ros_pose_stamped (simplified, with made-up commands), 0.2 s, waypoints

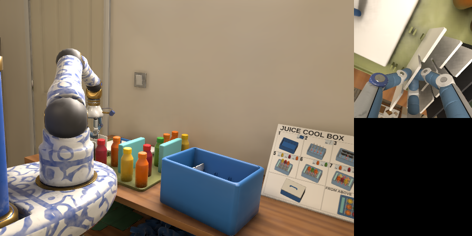R 516 408 112, 0 1 -100, -100 -1 0, 0, tips 0 -11 146, 6 4 145, -5 4 146. Base. Camera -398 -620 493, 84 51 -20, 53 -85 6
pose: {position: {x: 0.5161, y: 0.4079, z: 0.1118}, orientation: {x: -0.711, y: 0.704, z: 0.000, w: 0.004}}
gripper: {position: 0.0005}
thumb: {thumb_x: 0.0000, thumb_y: -0.0106, thumb_z: 0.1463}
index: {index_x: 0.0064, index_y: 0.0043, index_z: 0.1450}
middle: {middle_x: -0.0048, middle_y: 0.0042, middle_z: 0.1457}
base: {forward: 0.0000, left: 0.0000, turn_left: 0.000}

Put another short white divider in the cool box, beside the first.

pose: {position: {x: 0.5158, y: 0.4081, z: 0.1504}, orientation: {x: -0.710, y: 0.704, z: 0.000, w: 0.003}}
gripper: {position: 0.0289}
thumb: {thumb_x: 0.0000, thumb_y: 0.0149, thumb_z: 0.1285}
index: {index_x: -0.0224, index_y: -0.0127, index_z: 0.1191}
middle: {middle_x: 0.0240, middle_y: -0.0137, middle_z: 0.1178}
base: {forward: -0.0001, left: -0.0001, turn_left: 0.000}
